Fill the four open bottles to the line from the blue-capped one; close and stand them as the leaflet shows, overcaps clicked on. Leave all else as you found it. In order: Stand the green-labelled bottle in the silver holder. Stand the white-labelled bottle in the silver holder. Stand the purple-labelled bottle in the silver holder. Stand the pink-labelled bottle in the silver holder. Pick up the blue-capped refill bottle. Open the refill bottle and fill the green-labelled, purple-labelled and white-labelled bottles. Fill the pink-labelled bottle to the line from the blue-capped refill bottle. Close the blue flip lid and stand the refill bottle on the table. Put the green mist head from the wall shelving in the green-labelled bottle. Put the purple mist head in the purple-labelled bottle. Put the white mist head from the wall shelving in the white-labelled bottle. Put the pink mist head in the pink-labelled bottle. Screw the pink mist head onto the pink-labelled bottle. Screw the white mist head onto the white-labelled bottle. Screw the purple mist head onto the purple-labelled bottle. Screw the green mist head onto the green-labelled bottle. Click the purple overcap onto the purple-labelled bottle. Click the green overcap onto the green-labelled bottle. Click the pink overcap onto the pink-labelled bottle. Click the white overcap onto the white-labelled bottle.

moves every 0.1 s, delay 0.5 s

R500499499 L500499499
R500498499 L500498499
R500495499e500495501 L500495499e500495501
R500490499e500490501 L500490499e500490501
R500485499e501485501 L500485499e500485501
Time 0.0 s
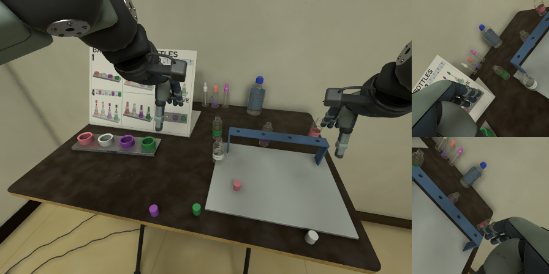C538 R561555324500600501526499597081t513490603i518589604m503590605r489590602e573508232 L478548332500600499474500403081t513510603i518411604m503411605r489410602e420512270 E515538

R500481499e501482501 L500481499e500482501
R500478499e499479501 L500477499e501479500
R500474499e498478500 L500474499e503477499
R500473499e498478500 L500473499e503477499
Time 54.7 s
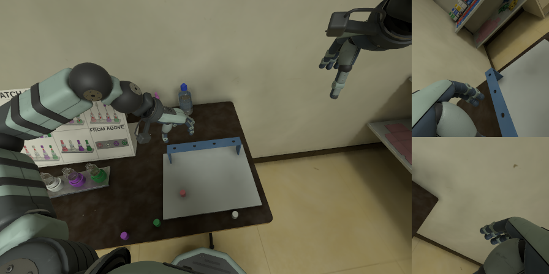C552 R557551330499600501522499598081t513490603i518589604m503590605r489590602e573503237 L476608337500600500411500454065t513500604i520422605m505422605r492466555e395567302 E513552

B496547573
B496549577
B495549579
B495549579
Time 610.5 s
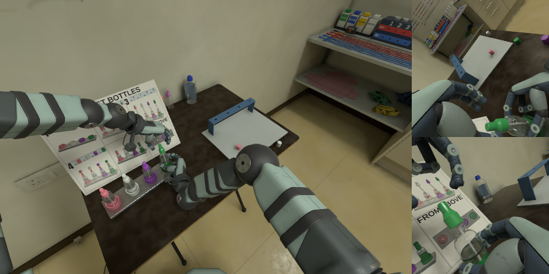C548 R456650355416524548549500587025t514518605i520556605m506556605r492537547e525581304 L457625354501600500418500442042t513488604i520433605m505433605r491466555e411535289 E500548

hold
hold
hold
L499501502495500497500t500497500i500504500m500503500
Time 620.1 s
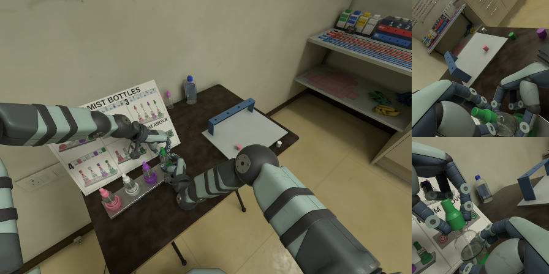C548 R456650355416524548549500587025t514518605i520556605m506556605r492537547e524582304 L457636354503600497418501442014t513476604i520449605m505450605r491464547e411543293 E500548

hold
hold
hold
hold
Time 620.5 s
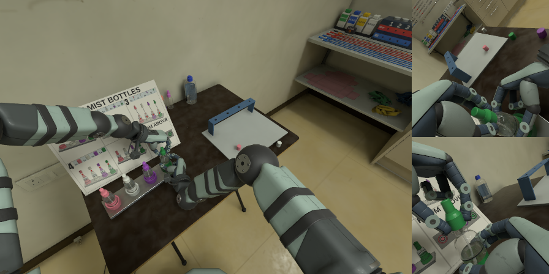C548 R456650355416524548549500587025t514518605i520556605m506556605r492537547e524582304 L457636354503600497418501442014t513476604i520449605m505450605r491464547e411543293 E500548

hold
hold
hold
hold
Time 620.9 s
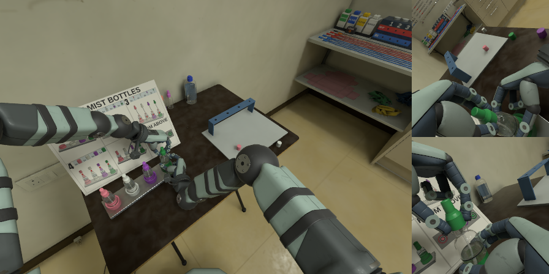C548 R456650355416524548549500587025t514518605i520556605m506556605r492537547e524582304 L457636354503600497418501442014t513476604i520449605m505450605r491464547e411543293 E500548

hold
L501503498500502501500t503482494m500505498
L501502498500516501500i498510496
L501500499499532500500
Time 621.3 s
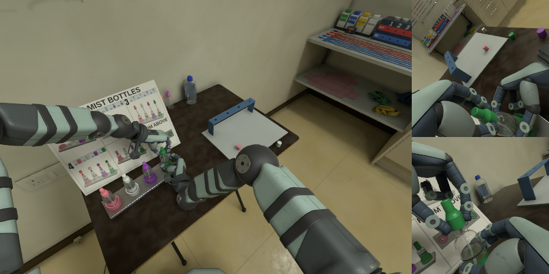C548 R456650355416524548549500587025t514518605i520556605m506556605r492537547e524582304 L457636354503600497418501442014t513476604i520449605m505450605r491464547e411543293 E500548

L501500499499541500500
L502500499500543500500t502482494
L502500498500543500500
L501500498500543500500
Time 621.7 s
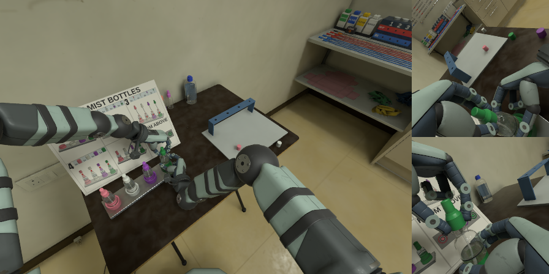C548 R456650355416524548549500587025t513518605i520556605m506556605r492537547e524582304 L457636354503600497418501443014t513476604i520449605m505450605r491464547e411543293 E500548

L501501498500543501500
L502501498499542501500
L502501498499542500500
L502501498500542500500
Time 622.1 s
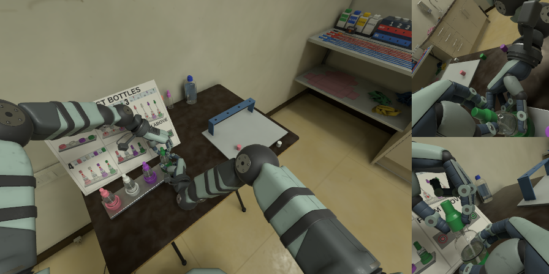C548 R456650355416524548549500587025t513518605i520556605m506556605r492537547e525581304 L457636354501600496400501495014t514475604i520449605m506449605r491464547e417549299 E500548

L501500498500542501500
L501500497500542501500
L502500497500542501500
L502500497500542501500
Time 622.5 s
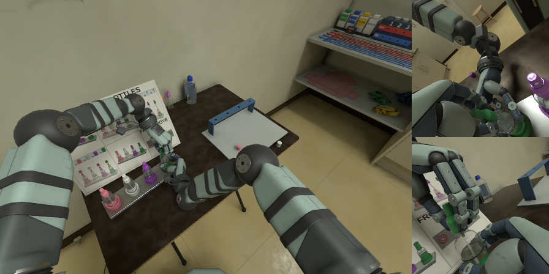C548 R456650355416524548549500587025t513518605i520556605m506556605r492537547e525581304 L457636354498600496417500556014t514475604i520449605m506449605r491464547e429561306 E500548

L502500497500543501500
L501500497500542501500
L500500497500542501500
L500500497500540500500
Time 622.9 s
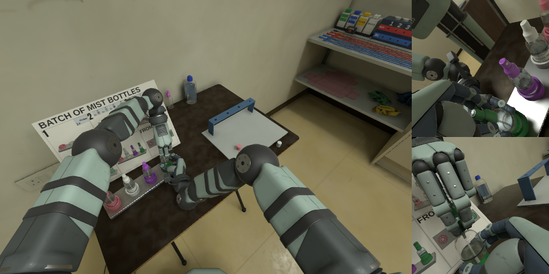C548 R456650355416524548549500587025t514518605i520556605m506556605r492537547e524581304 L457637354497600498467501594014t514475604i520449605m506449605r491464547e442577308 E500548

L500500497500526500500
L500500498501509500500
hold
hold
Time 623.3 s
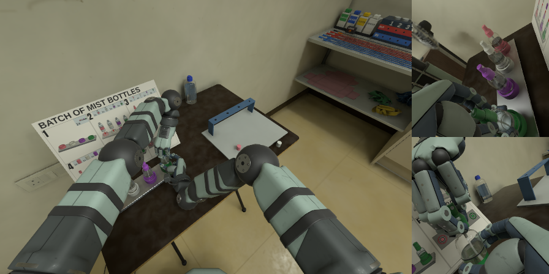C548 R456650355416524548549500587025t514518605i520556605m506556605r492537547e524581304 L457637354496600500530501595014t514475604i521448605m506449605r491464547e451582308 E500548

hold
hold
hold
hold
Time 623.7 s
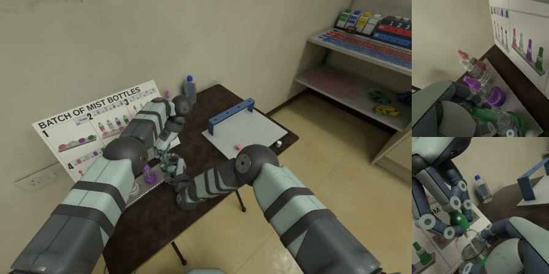C548 R456650355416524548549500587025t514519605i520556605m506556605r492537547e524581304 L457637354496600502564501577014t514475604i521448605m506449605r491464547e453580308 E500548

hold
hold
Lt501483494i498512496
hold
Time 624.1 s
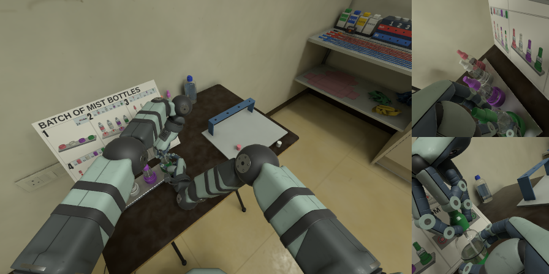C548 R456650355416524548549500587025t514519605i520556605m506556605r492537547e524581304 L457637354496600502564501577014t514475604i521448605m506449605r491464547e453580308 E500548

hold
hold
hold
L500500498500500500500
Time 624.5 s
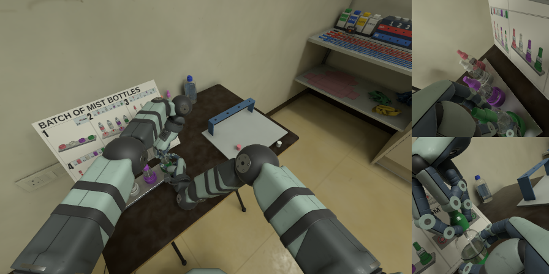C548 R456650355416524548549500587025t514519605i520556605m506556605r492537547e524581304 L457637354496600502564501577014t514475604i521448605m506449605r491464547e453580308 E500548

hold
hold
hold
hold
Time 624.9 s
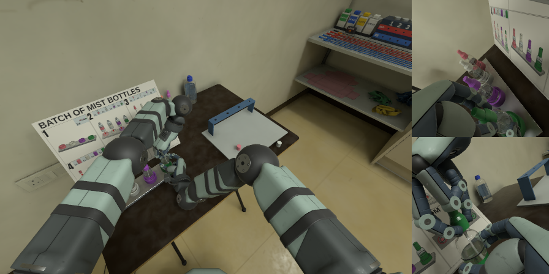C548 R456650355416524548549500587025t514519605i520556605m506556605r492537547e524581304 L457637354496600502564501577014t513475604i521448605m506449605r491464547e453580308 E500548

hold
hold
hold
hold
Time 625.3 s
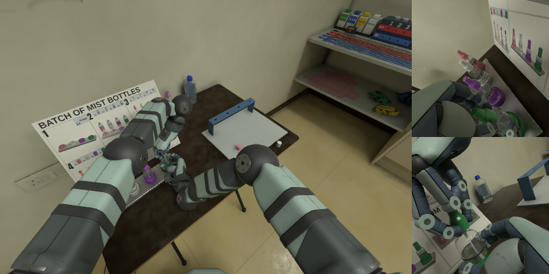C548 R456650355416524548549500587025t514519605i520556605m506556605r492537547e524581304 L457637354496600502564501576014t513475604i521448605m506449605r491464547e453580308 E500548

hold
hold
hold
hold
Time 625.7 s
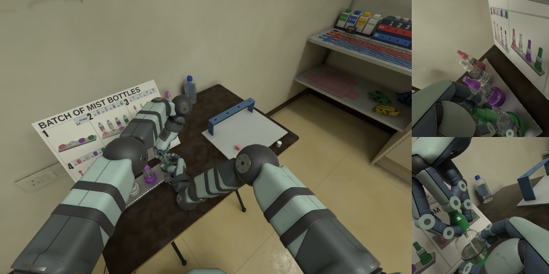C548 R456650355416524548549500587025t514519605i520556605m506556605r492537547e524581304 L457637354496600502564501577014t513475604i521448605m506449605r491464547e453580308 E500548

hold
hold
Lt502486495i497511496m499506498
Lt501494499i499504499m500502500
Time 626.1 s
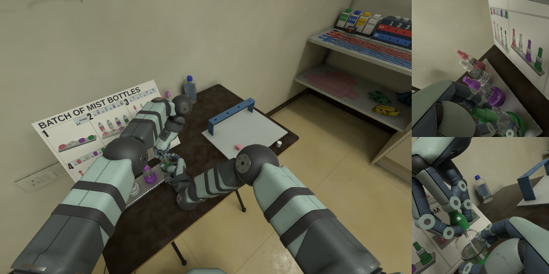C548 R456650355416524548549500587025t514519605i520556605m506556605r492537547e524581304 L457637354496600502564501576014t513475604i521448605m506449605r491464547e453580308 E500548

Lt500501500i500499500m501500500
Lm500499500e500497500
hold
Lt500501500i500499500m500499500
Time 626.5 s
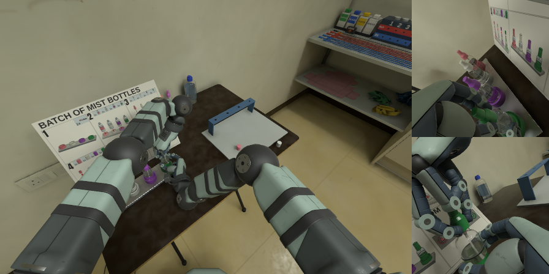C548 R456650355416524548549500587025t514519605i520556605m506556605r492537547e524581304 L457637354496600502564501576014t513475604i521448605m506448605r491464547e453580308 E500548

Lt500502500i500498500m500498500
Lt500506500i500493500m500493500r500501502
Lt500509500i500489499m500488499r500501504
Lt500506500i498490499m500491500r500501504
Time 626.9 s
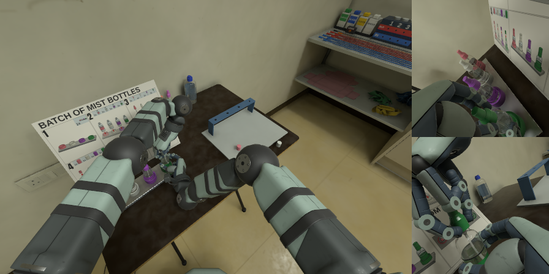C548 R456650355416524548549500587025t514519605i520556605m506556605r492537547e524581304 L457638354496600502564501577017t513476604i522447605m506447605r491464547e454579308 E500548

Li498496500m500496500r500501505
Lr500501504
Lr500501503
Li500501500r500501502
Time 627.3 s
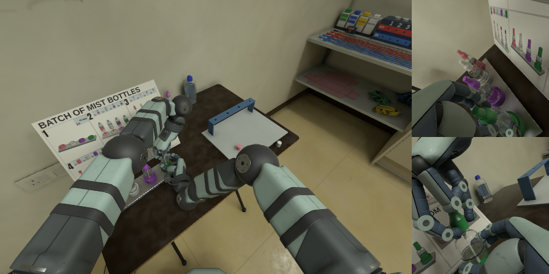C548 R456650354416524548549500587025t514519605i520556605m506556605r492537547e524581304 L457638354496600502564501577022t513479604i522443606m506444605r491464548e454579308 E500548

L500498497
Le502496500
hold
Le501498500
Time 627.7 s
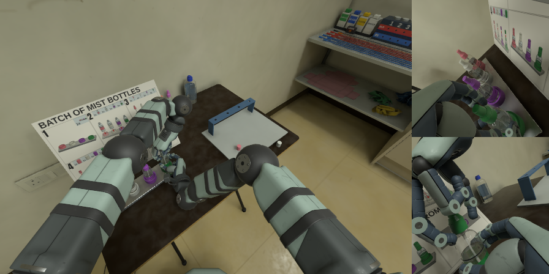C548 R456650354416524548549500587025t514519605i520556605m506556605r492537547e524581304 L457638354496600502564501577036t513484604i520435605m506436605r491466553e454579308 E500548

L500499498500499500500
L500498499500492499500e500493501
L500500498501482499500
L500500498501469499500
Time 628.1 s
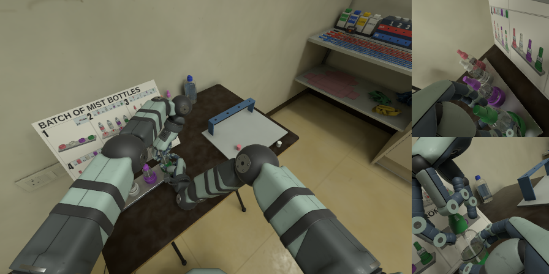C548 R456650354416524548549500587025t514518605i520556605m506556605r492537547e524582304 L457638354496600502564501577036t513485604i520436605m506436605r492466555e454578308 E500548

L500500498501458498500
L499500498502452498500
L499499497502452498500
L500499497501452498500
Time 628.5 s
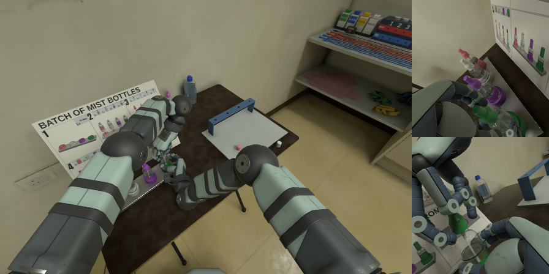C548 R456650354416524548549500587025t514518605i520556605m506556605r492537547e524581304 L457637354497600502560501580036t513485604i520436605m506436605r492467555e454575308 E500548

L500499498500452498500
L499499499500452499500
L499499498501452499500
L500499498501452499500
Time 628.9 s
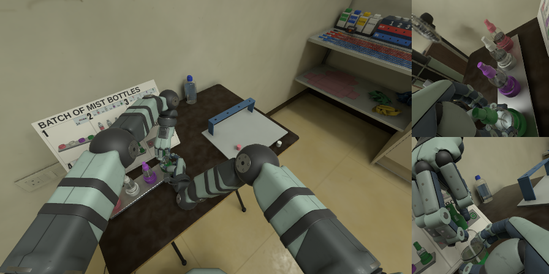C548 R456650354416524548549500587025t514518605i520556605m506556605r492537547e524581304 L457638354498600502507498600036t513485604i520436605m506436605r492467555e448573308 E500548

L501499499501452498500
L501499499501451498500
L500499499500451499500
L500499499500452499500
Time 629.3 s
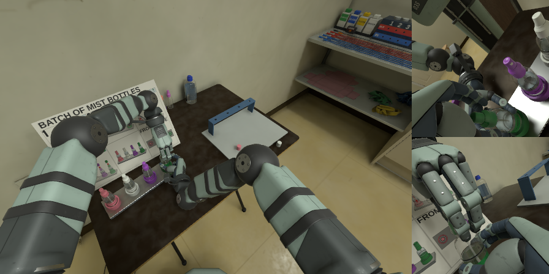C548 R456650354416524548549500587025t514518605i520556605m506556605r492537547e524581304 L457638354498600501439498579036t513485604i520436605m506436605r492467555e435564307 E500548

L501500499501452500500
L501500499501452500500
L501499499501451500500e489491490
L501499499501451500500
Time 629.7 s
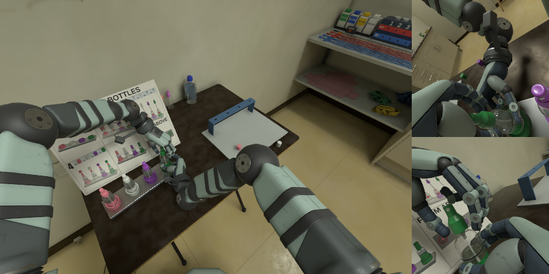C548 R456650355416524548549500587025t514519605i520556605m506556605r492537547e525581304 L457638354499600500402499519036t513485604i520436605m506436605r492467555e419552301 E500548

L501499500501452500500
L501499500501452500500
L501498500501452500500
L501498500501452500500
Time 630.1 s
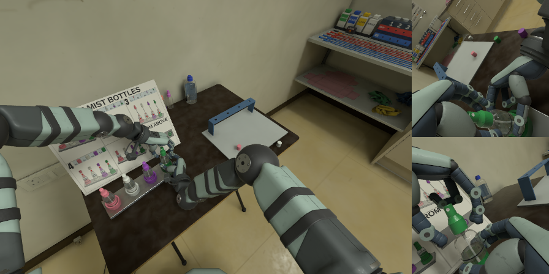C548 R456650355416524548549500587025t514519605i520556605m506556605r492537547e525581304 L457638353499600499414499449036t513485604i520436605m506436605r492467555e410545294 E500548

L502499500500452500500
L502499500500451500500
L501499499500451500500
Rt503530490i498486496m499488496 L501499499500450501500
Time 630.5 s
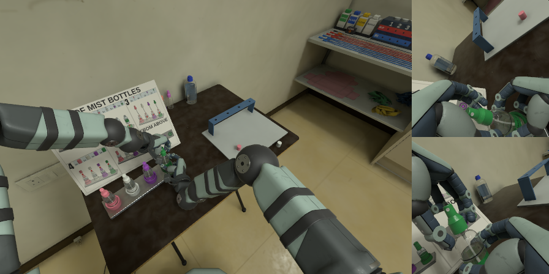C548 R456650355416524548549500587025t514519605i520556605m506556605r492537547e525582304 L457638353500600499470499405036t513485604i520436605m506436605r492467555e413541294 E500548

L502500499500452501500e550519508
L503500498501467500500e538512503
L502499498501486500500
L500499499500497500500
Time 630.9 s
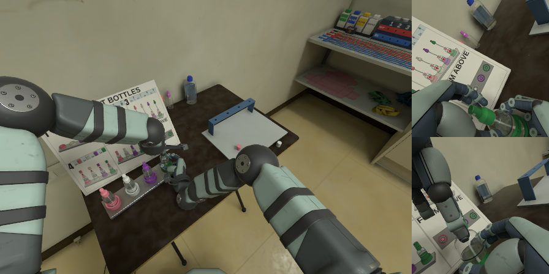C548 R456650355416524548549500587025t514518605i520556605m506556605r492537547e524582304 L457638354501600499539499408036t513485604i520436605m506436605r492467555e432540300 E500548

hold
hold
hold
hold
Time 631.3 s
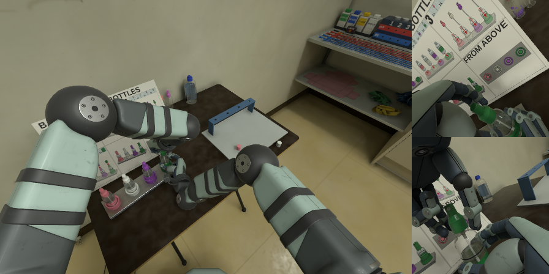C548 R456650355416524548549500587025t515519605i520556606m505556605r492537547e524581304 L457638353500600500587500450036t513485604i520436605m506436605r492467555e450546303 E500548

hold
hold
hold
hold
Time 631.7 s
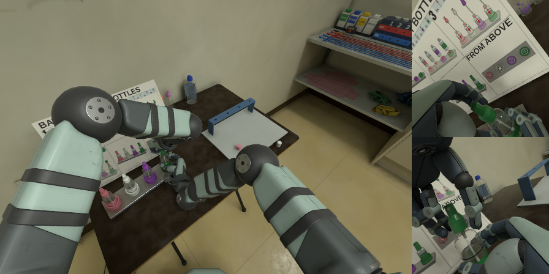C548 R456650355416524548549500587025t515519605i520557606m505556605r492537547e524581304 L457638353500600500588500452036t513485604i520436605m506436605r492467555e452546303 E500548

hold
hold
Rt501529490m499488495
hold
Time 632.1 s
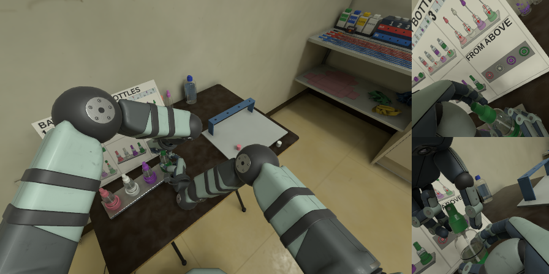C548 R456650355416524548549500587025t515519605i520557606m505556605r492537547e524581304 L457638353500600500588500452036t513485604i520436605m506436605r492467555e452546303 E500548

hold
hold
hold
hold
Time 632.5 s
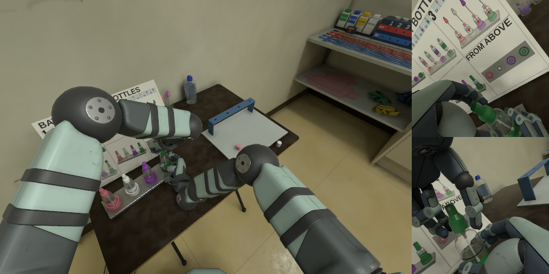C548 R456650355416524548549500587025t515519605i520557606m505556605r492537547e524581304 L457638353500600500588500452036t513485604i520436605m506436605r492467555e452546303 E500548

L499498501
L499497502e505499499
L499498502e506499499
hold
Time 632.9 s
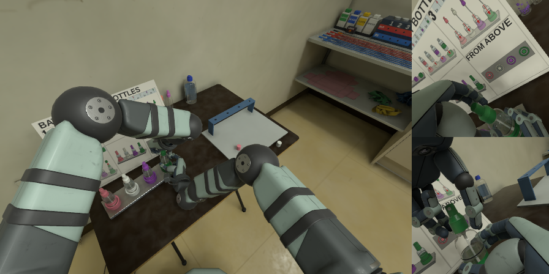C548 R456650355416524548549500587025t514519605i520556606m505556605r492537547e524581304 L457638353500600500588500452036t513485604i520436605m506436605r492467555e452546303 E500548

L501499499
hold
hold
hold
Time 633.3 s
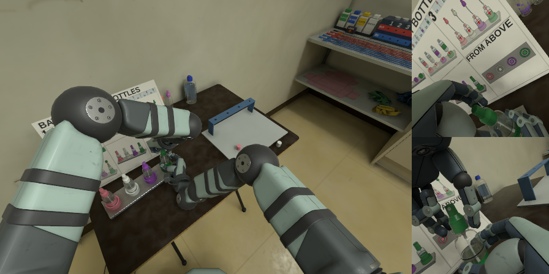C548 R456650355416524548549500587025t514519605i520556606m505556605r492537547e524581304 L457637354500600500588499452036t513485604i520436605m506436605r492467555e452546303 E500548

hold
Lt500497500i500503500m500503500
Lt500495500i500505500m500504500
Rt500529490m500488495 Lm500504500
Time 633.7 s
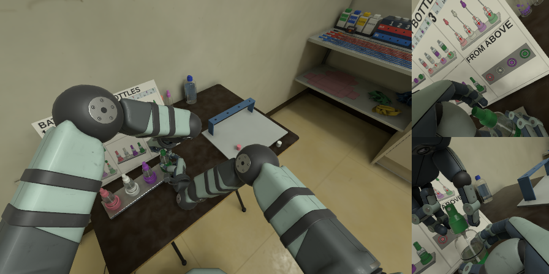C548 R456650355416524548549500587025t514519605i520556606m505556605r492537547e524581304 L457637354500600500588500452036t513485604i520436605m506436605r492467555e453545302 E500548

Lt500496500i500505500m500504500
Lt500497500i500504500m500504500
Lt500497500i500505500m500504500
Lt500496500i500505500m500504500
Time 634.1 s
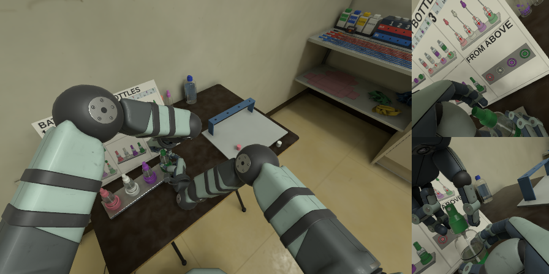C548 R456650355416524548549500587025t514519605i520556606m505556605r492537547e524581304 L457637354500600500588500452035t513484604i520437605m506437605r492467555e453545302 E500548

Li500505500m500504500
Lt499496500i500505500m500504500
Lt499501500i500505500m500499500
L500500499t500494498i499502499m500502499
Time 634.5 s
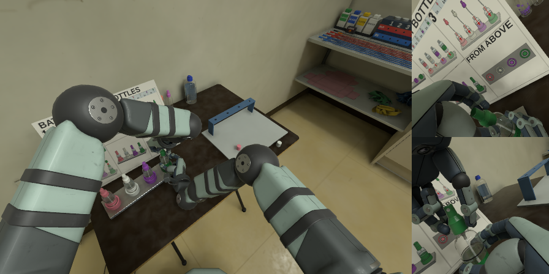C548 R456650355416524548549500587025t513519605i520556606m505556605r492537547e524581304 L457637354500600500588500452024t513479604i520443605m506442605r492467555e453545303 E500548

Lt501486496i499505498m499506498r500500498
Lt502484496m499506498
Lt501487496r500500497
Lt501487496i499507498m500507497
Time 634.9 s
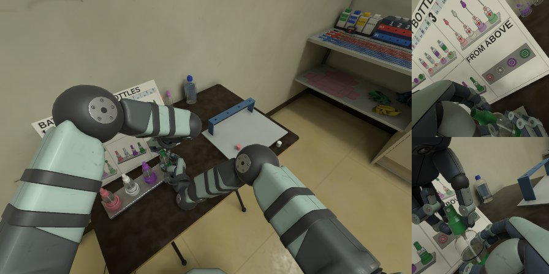C548 R456650355416524548549500587025t513519605i520556606m505556605r492537547e524581304 L457637354500600500588500452017t513477605i520448606m506446605r492467555e453545303 E500548

Rt503530490 L501500499m500508497r500500498
Lr500500498
Lt501486496r500500498
Lr500500498
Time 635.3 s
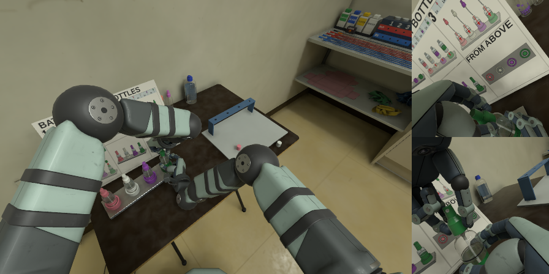C548 R456650355416524548549500587025t513518605i520556606m505556605r492537547e524581304 L457637354500600500588500452014t513474604i520449605m505446605r492466554e453545303 E500548

L500500499r500499498
Lt501485495i498507497m500508497r500499498
hold
L500500499500509500500t501484495r500499499
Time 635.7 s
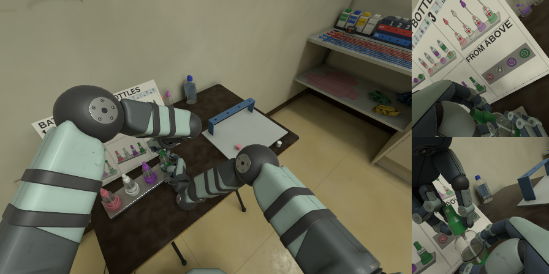C548 R456650355416524548549500587025t513518605i520556606m505556605r492537547e524581304 L457637354500600500588500452014t513474604i520449605m505447605r492466551e453545303 E500548

L500500499500529500500m500509497r500499499
L499500499500545501500t501482493i499509497m500509496
L499500499500549501500r500499499
L499500499499550500500t500482493
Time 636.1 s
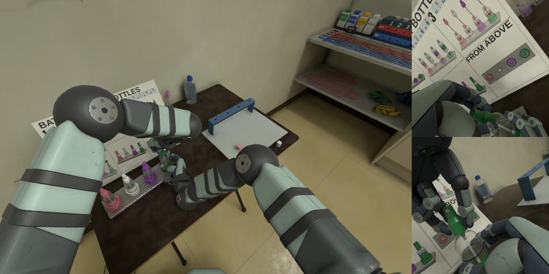C548 R456650355416524548549500587025t513518605i520556606m505556605r492537547e524581304 L457637355500600500588500452014t513474604i520450605m505447605r492466549e453545303 E500548

L500500499499551500500m499509496
L499500499500550500500
L499500500500551500500
L499500500500551500500
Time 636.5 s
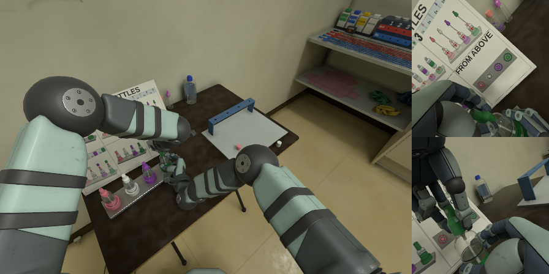C548 R456650355416524548549500587025t513518605i520556606m505556605r492537547e524582304 L457637354500600499557500418013t514474604i520450605m506447605r491465547e441538300 E500548

L500500500500551500500
L500500500500551500500
L500499501500551500500
L500500500500551499500t499482494i499508497
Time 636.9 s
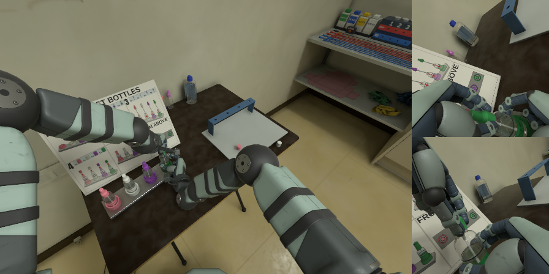C548 R456650355416524548549500587025t513518605i520556606m505556605r492537547e524582304 L457637354499600499486499401013t514474604i520450605m505447605r491464547e422535294 E500548

Rt503530490i498485495 L500500500500550500500
L500500500500551500500
L501500500500551500500
L501500499500551500500
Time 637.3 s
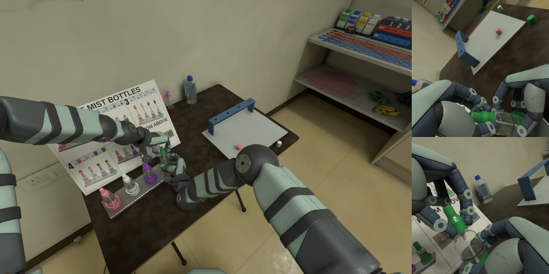C548 R456650355416525548550500587025t514518605i520556606m505556605r492537547e525581304 L457637354499600499428499430013t514474604i520450605m505447605r491464547e416539294 E500548

L501500499500551501500
L501500499500551501500
L502500499500551501500
L501500499500551501500
